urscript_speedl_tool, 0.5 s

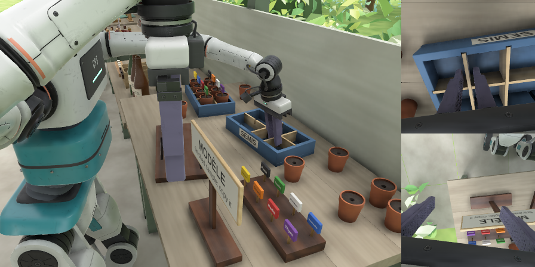R -43 239 396, 0 100 0, -8 0 100, 128. L 240 519 885, 18 98 9, -46 0 89, 20. Base. Camera 563, -1 49 87, 100 2 0

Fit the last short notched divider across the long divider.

speedl(in_tool([0.000, 0.000, 0.000, 0.00, 0.00, 0.00]), a=5) # right
rq_move(0) # right
speedl(in_tool([0.009, 0.019, -0.077, -0.02, 0.01, -0.13]), a=5) # left
rq_move(199) # left
set_base([0.000, 0.000, 0.000])
